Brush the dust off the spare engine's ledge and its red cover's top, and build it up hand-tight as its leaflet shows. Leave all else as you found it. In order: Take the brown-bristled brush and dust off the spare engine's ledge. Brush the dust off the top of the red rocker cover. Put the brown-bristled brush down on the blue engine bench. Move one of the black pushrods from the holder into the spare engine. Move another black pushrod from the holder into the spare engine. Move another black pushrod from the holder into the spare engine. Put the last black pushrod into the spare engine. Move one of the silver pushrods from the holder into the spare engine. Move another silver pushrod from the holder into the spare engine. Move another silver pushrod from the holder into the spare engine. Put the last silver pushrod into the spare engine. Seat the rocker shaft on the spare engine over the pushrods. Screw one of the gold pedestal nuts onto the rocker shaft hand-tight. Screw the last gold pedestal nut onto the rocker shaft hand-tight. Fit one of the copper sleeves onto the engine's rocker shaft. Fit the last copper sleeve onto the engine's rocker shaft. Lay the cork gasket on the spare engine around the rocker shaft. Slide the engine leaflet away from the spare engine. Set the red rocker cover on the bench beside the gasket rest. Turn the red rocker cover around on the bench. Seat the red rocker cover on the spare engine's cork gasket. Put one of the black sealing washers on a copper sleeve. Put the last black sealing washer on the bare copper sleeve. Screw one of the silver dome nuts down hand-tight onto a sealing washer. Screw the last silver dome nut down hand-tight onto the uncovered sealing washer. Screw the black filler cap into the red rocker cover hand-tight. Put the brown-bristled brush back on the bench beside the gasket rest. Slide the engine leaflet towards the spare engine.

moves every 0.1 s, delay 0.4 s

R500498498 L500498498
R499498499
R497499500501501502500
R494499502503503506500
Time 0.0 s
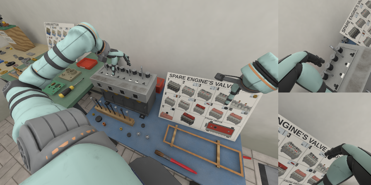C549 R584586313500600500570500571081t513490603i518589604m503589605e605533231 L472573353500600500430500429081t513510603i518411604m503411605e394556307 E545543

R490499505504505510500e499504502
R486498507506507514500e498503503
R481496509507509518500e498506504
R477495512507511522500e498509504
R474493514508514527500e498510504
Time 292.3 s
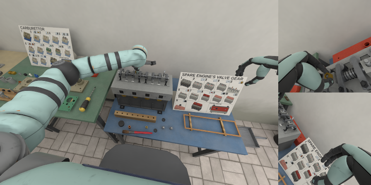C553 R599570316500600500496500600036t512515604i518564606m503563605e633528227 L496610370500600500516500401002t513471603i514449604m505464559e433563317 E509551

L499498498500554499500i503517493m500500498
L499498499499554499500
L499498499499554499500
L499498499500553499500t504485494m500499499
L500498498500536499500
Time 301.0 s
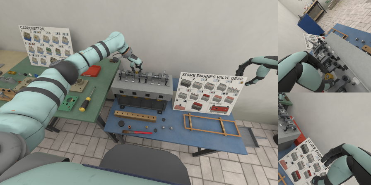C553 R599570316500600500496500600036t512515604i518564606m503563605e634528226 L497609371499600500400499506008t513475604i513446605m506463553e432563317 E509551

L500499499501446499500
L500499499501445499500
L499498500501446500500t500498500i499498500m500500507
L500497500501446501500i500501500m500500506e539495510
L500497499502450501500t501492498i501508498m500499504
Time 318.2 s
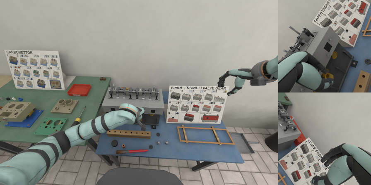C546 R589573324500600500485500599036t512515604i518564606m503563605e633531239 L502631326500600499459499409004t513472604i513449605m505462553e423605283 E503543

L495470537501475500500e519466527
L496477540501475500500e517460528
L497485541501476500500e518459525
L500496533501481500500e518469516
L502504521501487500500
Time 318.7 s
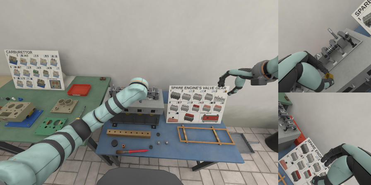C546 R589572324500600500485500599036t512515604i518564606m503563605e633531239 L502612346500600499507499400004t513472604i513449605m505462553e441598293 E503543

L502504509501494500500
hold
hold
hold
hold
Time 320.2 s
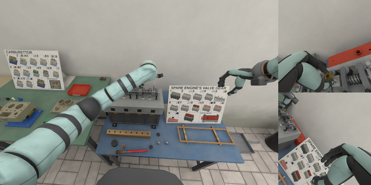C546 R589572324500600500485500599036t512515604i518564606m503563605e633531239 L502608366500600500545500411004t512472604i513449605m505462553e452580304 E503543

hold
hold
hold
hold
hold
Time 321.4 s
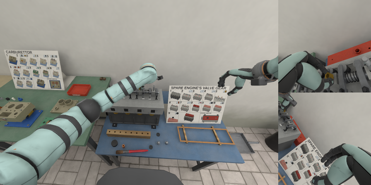C546 R589573324500600500485500599036t512515604i518564606m503563605e633531238 L502611366500600500546500411003t513471604i513449605m505462553e452581303 E503543

L498499498500554499500i503516494
L498499498499555499500
L498498497500555499500
L499498497500554499500i502516494
L499498497499554499500
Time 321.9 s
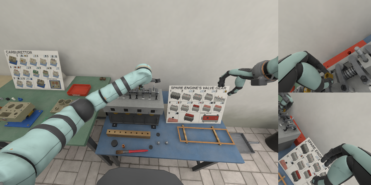C546 R589573324500600500485500599036t512515604i518564606m503563605e632531238 L502611366499600500513500401003t512471603i513448605m505462553e442581303 E503543

L498498498499555499500
L499498498500555499500t504489496
L499498498500551499500
L500498497500531499500
hold
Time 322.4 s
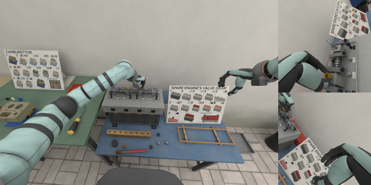C546 R589572323500600500485500599036t512515604i518564606m503563605e633531238 L503611365499600500421499439002t510470603i513448605m505462553e430578304 E503543

hold
Lt504486495
Lt503489497i502510497
L498500498t501496499i500504499
L498501498500496500500t500501500i500499500
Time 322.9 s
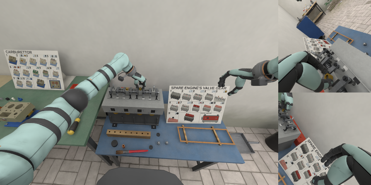C546 R589573323500600500485500599036t512515604i518564606m503563605e633531238 L503612365500600500400500505003t511472604i513450605m505463553e441572307 E503543

L498501498500477500500t500502500i500499500
L498501499500456500500t501502500i500498500
L498500499500447500500t501502500i500498500
L498499498500446499500
L498499499501446499500e496506497
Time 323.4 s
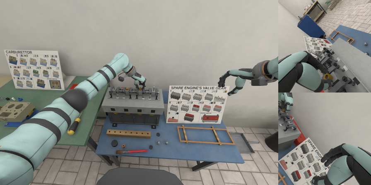C546 R589572323500600500485500599036t512515604i518564606m503563605e633531238 L502612365499600500400499497005t510473604i513448605m505463553e440572307 E503543

L499499499501446499500
L500498499500445499500i500502499
L499498499500445500500t502498501i499500500m500501510
L499498499501446501500t502498500i500503499
L499498498501450501500t502492498i501508498m500500506
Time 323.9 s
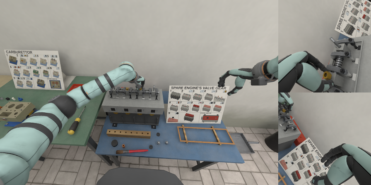C546 R589572324500600500485500599036t512515604i518564606m503563605e633531239 L502612365499600499449499414009t511475604i513444605m505463553e429577304 E503543

L500498498501469501500t502485495i503516495m500499499
L500499498500493501500t502482493i503518493m500500497
L499499498499522501500m500500497
L499499498499544500500i502517494m500500497
L499498498500552500500
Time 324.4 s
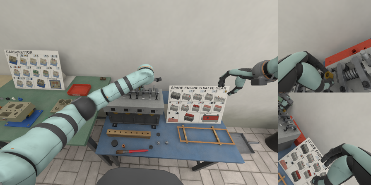C546 R589572324500600500485500599036t512515604i518564606m503563605e633531238 L502612366501600500542500409004t513472604i513447604m505464561e447580304 E503543

L499498498500554500500t502486495m500500497
L500499498499555499500i503518493
L500499497499555499500
L500498497499555499500m500500498
L500498498499555499500
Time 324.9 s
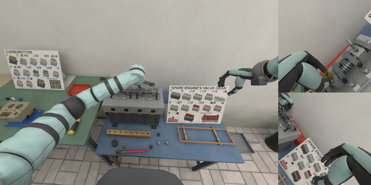C546 R589572324500600500485500599036t512515604i518564606m503563605e633531238 L502612366499600500482500402002t513469603i513447605m506463557e437579304 E503543

L500498498499554499500
L500498497499550499500t502490496i503514495m500499499
L500498497500532498500t501496499i501505499m500500501
Lt501500500i500499500m500500501
Lt501500500i499498500
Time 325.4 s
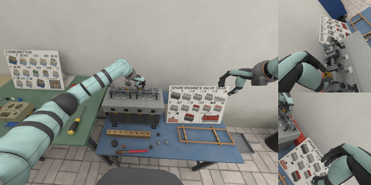C546 R589572323500600500485500599036t512515604i518564606m503563605e633531238 L502612366498600500406498466002t512469603i513447605m506463554e431575305 E503543

Lt501501500i500497500
Li500498500
L500498499500497500500
L500498499500477500500t500500499i500501500
L499499499499456500500
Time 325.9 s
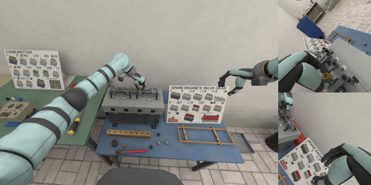C546 R589572323500600500485500599036t512515604i518564606m503563605e633531238 L502612366500600501400500504005t512472604i513446605m506463554e440571307 E503543

L498498498500448500500
L498498497501447500500
L499499497501447499500
L500499499500446499500
L500498500500445500500i500503499e525505502
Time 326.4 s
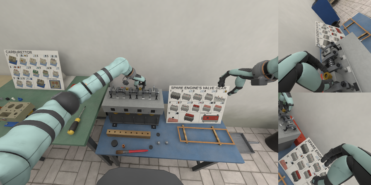C546 R589572324500600500485500599036t512515604i518564606m503563605e633531238 L502612366499600499409498460007t512473603i513445605m506463554e432574306 E503543

L499498500501446500500t501502502i499500500m500500508
L498498499501445501500t501503502i500502500
L498498498500449501500t501495499i501509498m500500505
L499498498500469501500t502485495i503517495m500500499
L499499498500493502500t502481493i503519493
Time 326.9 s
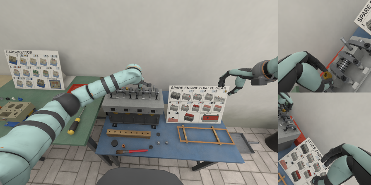C546 R589572324500600500485500599036t512515604i518564606m503563605e633531238 L503612365500600499488499401006t512472603i513444605m506463554e432576305 E503543

L499499498500521501500m500500497
L498499498499543500500m500500497
L498499498499553500500
L499499498500555500500i503518493m500500497e464493499
L499499498500554500500t501486495
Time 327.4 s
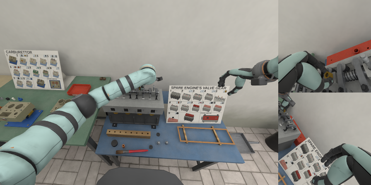C546 R589572324500600500485500599036t512515604i518564606m503563605e633531238 L502612365500600500539500408002t513470603i513448605m506463559e448577305 E503543

L499499498499554500500
L499499498499554499500m500500498
L499498498499554499500
L499498498499554499500
L500498498499551499500m500499499
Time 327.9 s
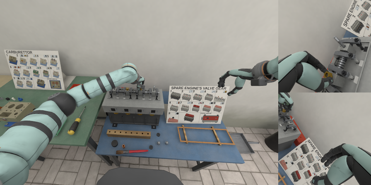C546 R589573324500600500485500599036t512515604i518564606m503563605e633531238 L502613365498600500443499418001t513469603i513447605m506463555e429575305 E503543

L500498497499532499500
hold
L499498496
hold
Lt503489496i502513496
